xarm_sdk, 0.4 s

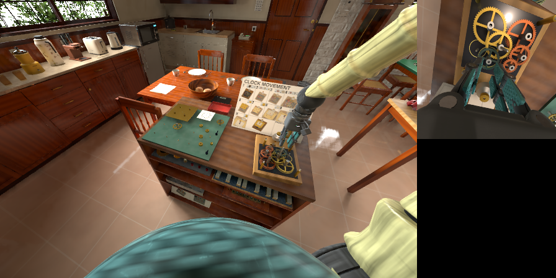R 547 -434 119, -1 0 -100, 39 92 0, 26. Base. Camera 130 -10 607, 70 -8 -71, -11 -99 0
arm.set_servo_cartesian([547.3, -434.4, 119.4, -179.9, -0.6, 156.9])
arm.set_gripper_position(195)
base.move(0.0, 0.0, 0.0)

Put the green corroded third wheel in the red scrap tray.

arm.set_servo_cartesian([549.5, -433.5, 118.3, -179.8, -0.6, 156.9])
base.move(0.1, 0.0, 0.0)
